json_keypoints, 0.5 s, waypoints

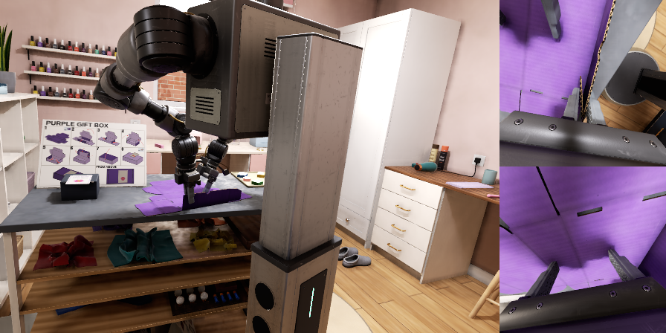R 528 -94 818, 2 45 -89, -100 5 0, 93. L 411 13 843, 5 -17 -98, -100 5 -6, 14. Base. Camera -510 582 1238, 71 -67 -23, -67 -74 9
{"right": {"points": [525.5, -148.3, 924.6, 584.5, -96.4, 817.9, 471.9, -91.1, 817.7]}, "left": {"points": [404.4, 34.0, 960.5, 393.8, 13.9, 841.5, 427.9, 12.2, 843.7]}, "base": [0.0, 0.0, 0.000]}

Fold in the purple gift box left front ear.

{"right": {"points": [523.5, -148.5, 914.5, 582.3, -97.1, 807.3, 469.4, -92.5, 807.1]}, "left": {"points": [408.9, 35.9, 996.8, 394.2, 15.9, 877.4, 437.2, 14.3, 880.2]}, "base": [0.2, 0.0, 0.001]}
